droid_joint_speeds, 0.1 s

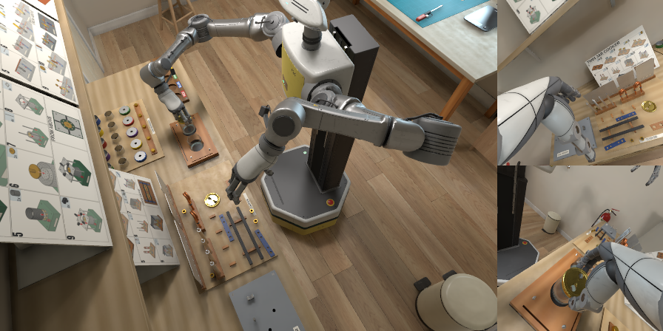R joints 60 54 -50 101 115 -77 -56, 581 -155 965, -6 5 -100, -34 94 7, 60, tips 13 13 134, 26 90 135, 8 89 135, -11 47 60. L joints 55 128 -26 135 105 -70 57, 425 440 1286, 0 -1 -100, -96 -27 1, 104, tips 9 10 133, 25 -112 135, 6 -113 135, -11 -113 131. Torso joints 727. Base. Camera 495 854 2061, -9 -51 -85, -95 30 -8

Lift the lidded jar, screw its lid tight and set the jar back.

[-0.03, -0.01, -0.01, 0.00, -0.02, 0.02, -0.03, 0.57, 0.010, 0.000, 0.000, 0.000, 0.000, 0.000, 0.000, 0.000, 0.000, 0.000, 0.000, 0.000, 0.00, 0.00, 0.01, 0.00, 0.00, -0.01, 0.00, 0.00, 0.000, 0.000, 0.000, 0.000, 0.000, 0.000, 0.000, 0.000, 0.000, 0.000, 0.000, 0.000, 0.000, 0.000, 0.000, 0.00]
